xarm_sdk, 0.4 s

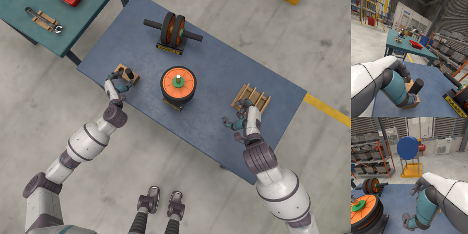R 630 -216 307, 29 54 -79, 88 -47 0, 41, tips 22 16 146, 22 100 148, 8 55 93. L 741 317 110, 76 -28 -59, -35 -94 -1, 48, tips 21 -24 153, 30 -92 154, 6 -93 154. Camera 408 -39 1154, 18 5 -98, 21 -98 -1
right.set_servo_cartesian([630.5, -216.3, 306.8, 179.9, -37.6, 62.2])
right.set_gripper_position(293)
right.move_thumb(22.0, 16.1, 146.2)
right.move_index(21.9, 100.3, 148.1)
right.move_middle(8.5, 54.6, 93.0)
left.set_servo_cartesian([741.1, 316.7, 109.8, -178.5, -54.1, -21.9])
left.set_gripper_position(340)
left.move_thumb(21.3, -24.2, 153.2)
left.move_index(29.8, -91.7, 154.3)
left.move_middle(5.6, -92.6, 154.3)

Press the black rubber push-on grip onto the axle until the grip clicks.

right.set_servo_cartesian([630.7, -216.1, 306.6, 179.9, -37.6, 62.2])
right.move_thumb(22.1, 16.0, 146.2)
right.move_middle(8.5, 54.8, 92.6)
left.set_servo_cartesian([771.0, 306.1, 93.8, -179.2, -54.4, -21.4])
left.move_thumb(21.4, -24.2, 153.2)
left.move_index(29.7, -91.4, 154.4)
left.move_middle(5.6, -92.5, 154.8)
